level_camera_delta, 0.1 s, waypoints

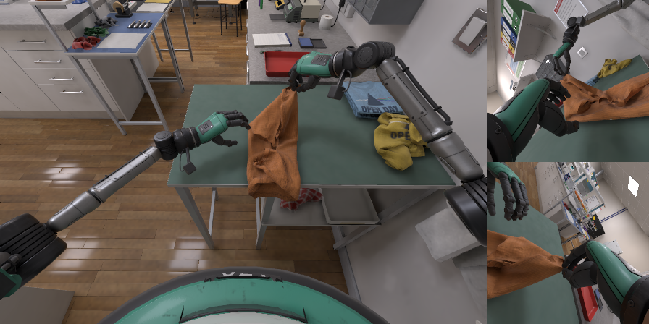R 169 347 538, -4 91 41, -81 -27 52, 0, tips 16 44 122, 21 58 125, 5 60 125, -12 54 122, -28 56 109. L -11 448 440, 68 64 35, -57 77 -30, 54, tips 15 -12 124, 21 -81 125, 4 -81 125, -13 -82 122, -27 -84 110. Base. Head 0 52. Camera 1415, 0 80 60, 100 0 0

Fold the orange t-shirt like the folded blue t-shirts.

R501514518503500500500t501513494i499490496m500496498r500502500 L500500500500500500499t500500500i500500500m500500500r500502500l500500500 B500500500 E500499
